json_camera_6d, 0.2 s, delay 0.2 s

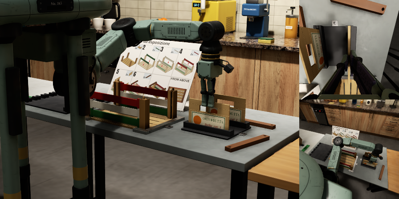R 207 8 1737, 0 97 24, -60 19 -77, 5. Base. Camera 522, 1 -97 -24
{"arm": {"position": [0.207, 0.008, 1.737], "rotation": [0.797, 0.148, -0.585, -0.604, 0.192, -0.774], "gripper": 0.005}, "base": [0.000, 0.000, 0.000]}

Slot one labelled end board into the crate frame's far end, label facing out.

{"arm": {"position": [0.207, -0.003, 1.734], "rotation": [0.797, 0.148, -0.585, -0.603, 0.192, -0.774], "gripper": 0.000}, "base": [0.000, 0.000, 0.000]}
